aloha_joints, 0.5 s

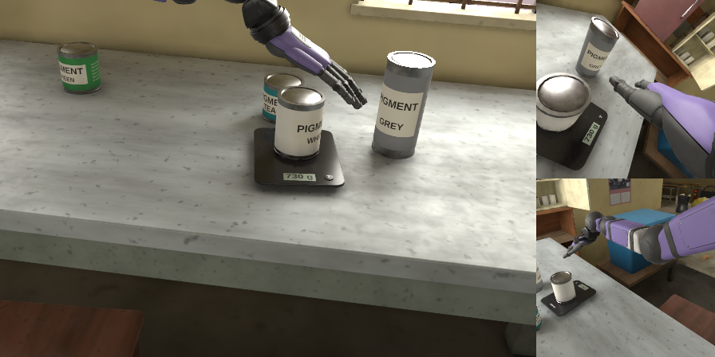R joints 9 49 45 -16 -56 2, 742 -47 174, 1 0 -100, 100 9 1, 42, tips 77 84 85, 26 137 95, 4 145 102, -16 134 101, -37 118 84. Torso joints 466. Camera 760 -889 559, -7 84 -54, 99 12 5
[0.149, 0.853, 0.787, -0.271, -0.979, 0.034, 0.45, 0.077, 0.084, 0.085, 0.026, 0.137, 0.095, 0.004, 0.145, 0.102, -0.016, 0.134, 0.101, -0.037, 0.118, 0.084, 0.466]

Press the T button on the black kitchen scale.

[0.149, 0.853, 0.787, -0.271, -0.979, 0.034, 0.00, 0.043, 0.083, 0.093, 0.029, 0.116, 0.112, 0.005, 0.041, 0.097, -0.011, 0.051, 0.103, -0.030, 0.062, 0.098, 0.466]
